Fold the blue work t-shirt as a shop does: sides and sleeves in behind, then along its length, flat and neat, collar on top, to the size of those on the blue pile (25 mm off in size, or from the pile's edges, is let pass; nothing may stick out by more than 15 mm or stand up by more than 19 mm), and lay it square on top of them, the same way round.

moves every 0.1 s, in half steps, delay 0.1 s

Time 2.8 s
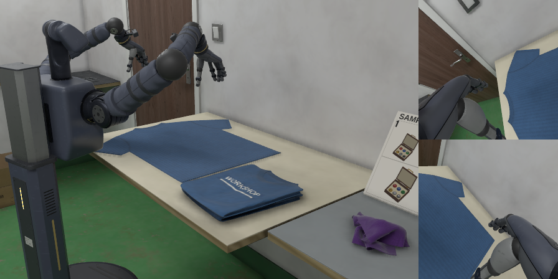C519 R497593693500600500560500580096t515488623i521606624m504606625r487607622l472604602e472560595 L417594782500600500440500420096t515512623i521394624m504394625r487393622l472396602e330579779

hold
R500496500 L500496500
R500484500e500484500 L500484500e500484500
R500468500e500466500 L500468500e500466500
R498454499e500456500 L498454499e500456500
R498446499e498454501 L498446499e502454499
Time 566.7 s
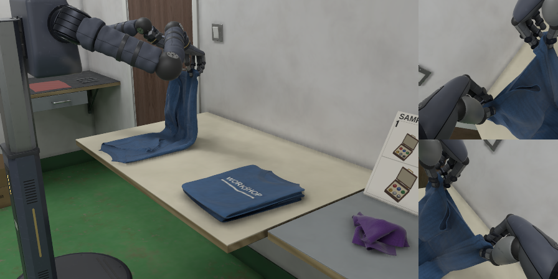C519 R482591734508600505560491580004t515534626i523553626m504553628r487548622l472549609e466566633 L459591772508600506403509477000t515461625i522447626m504449626r487453622l473452610e361558802

hold
hold
hold
hold
hold
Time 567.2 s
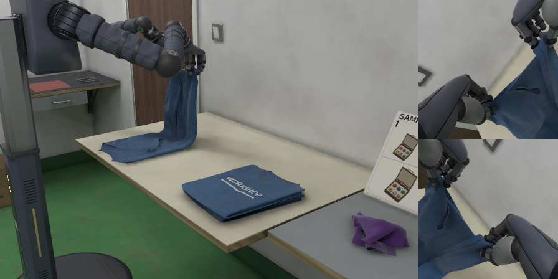C519 R482591734508600505560491580004t515534626i523553626m504553628r487548622l472549609e465565633 L459591772508600505403509477000t515461625i522447626m504449626r487453622l473452610e361557802

R498498499
L498498501
hold
hold
hold
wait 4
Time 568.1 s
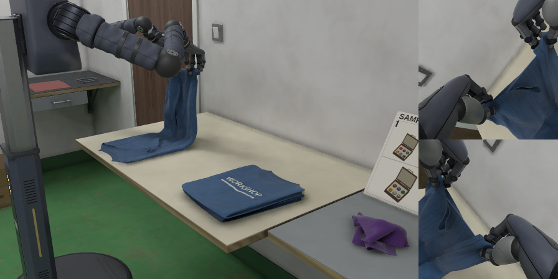C519 R482591734508600505560491580004t515534626i523553626m504553628r487548622l472549609e465565633 L459591772508600505403509477000t515461625i522447626m504449626r487453622l473452610e361557802

hold
R495514497 L495514497
R488528493 L488530495
R483534492501498498500 L484536494502500499500
R484534494 L484534494
R483534492 L484532494501500498500
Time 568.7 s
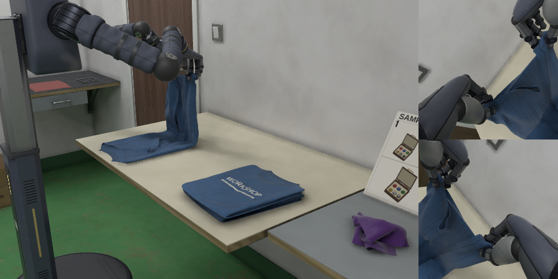C519 R479598732509599506559490580004t515534626i523553626m504553628r487548622l472549609e463569630 L456598770508599506403510477000t515461625i522447626m504449626r487453622l473452610e358561801

R485532492501500498500 L484532494501500498500
R483532492503500497500 L483532492501500498500
R481532491 L483532490501500498500
R483532490501500498500 L481532491501500498500
R483530490501500498500 L483528492503500497500
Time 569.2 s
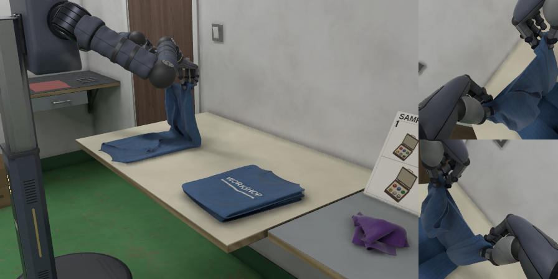C519 R475607730511599508559487580004t515534626i523553626m504553628r487548622l472549609e460574627 L452607768511599507403512477000t515461625i522447626m504449626r487453622l473452610e353566801

R488516493 L488518495
R497504497 L496506499500500500500
L500500500
hold
hold
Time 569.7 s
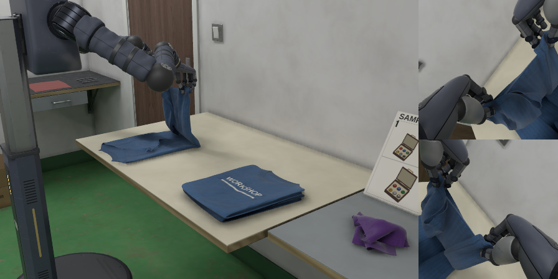C519 R473609729511599508558487580004t515534626i523553626m504553628r487548622l472549609e459575625 L450609768512599508404513477000t515461625i522447626m504449626r487453622l473452610e352568801

hold
hold
R500498500
R500498500
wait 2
B499500500
B491500500
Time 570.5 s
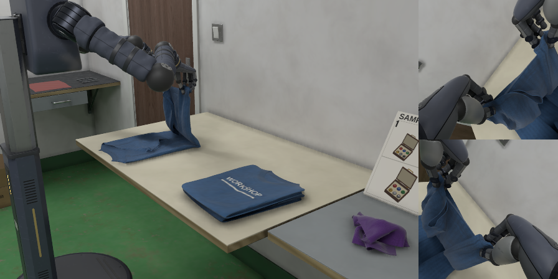C519 R473609729511599508559487580004t515534626i523553626m504553628r487548622l472549609e459575625 L450609768512599508404513477000t515461625i522447626m504449626r487453622l473452610e352567801

B477500500
B463500500
B452500500
B446500500
B446500500
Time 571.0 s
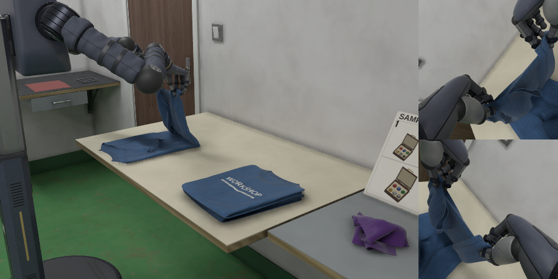C519 R459610720511599508559487580004t515534626i523553626m504553628r487548622l472549609e442575614 L436610758511599508403513477000t515460625i522447626m504449626r487453622l473452610e334567789

B452500500
B463500500
B478500500
hold
hold
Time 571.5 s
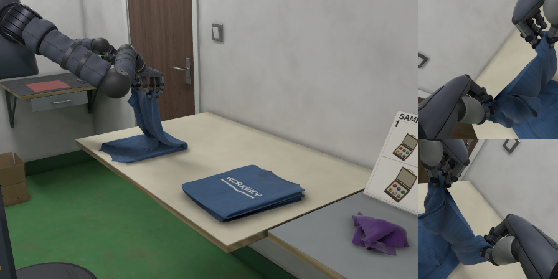C519 R441609708512599508559486580003t515534626i523553626m504553628r487548622l472549609e427575604 L417609746512599508404514477000t515460625i522447626m504449626r487453622l473452610e320568780

hold
hold
hold
hold
hold
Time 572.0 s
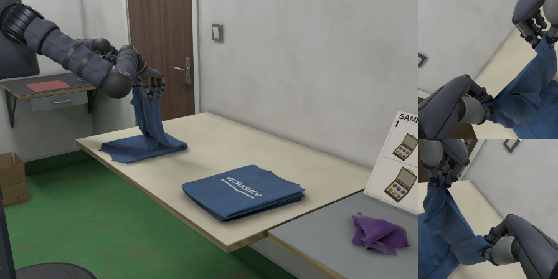C519 R442609709511599508559487580003t515534626i523553626m504553628r487548622l472549609e428575605 L419609747512599508404513477000t515460625i522447626m504449626r487453622l473452610e320567780

hold
hold
hold
hold
hold
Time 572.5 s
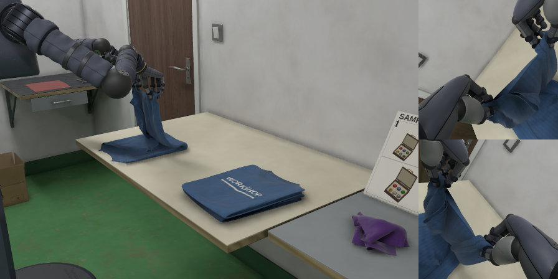C519 R442609709511599508559487580003t515534626i523553626m504553628r487548622l472549609e428575605 L419609747511599508404513477000t515460625i522447626m504449626r487453622l473452610e320567780

hold
hold
hold
hold
hold
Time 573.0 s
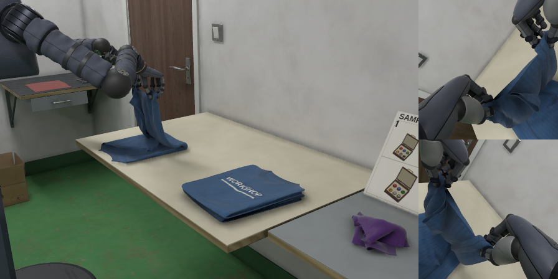C519 R442609709511599508559487580003t515534626i523553626m504553628r487548622l472549609e428575605 L419609747512599508404513477000t515460625i522447626m504449626r487453622l473452610e320567780

R521488515 L521488515
R541478530 L541478530
R550476538 L549476536
R549480536 L549480536
R546480533 L546478533
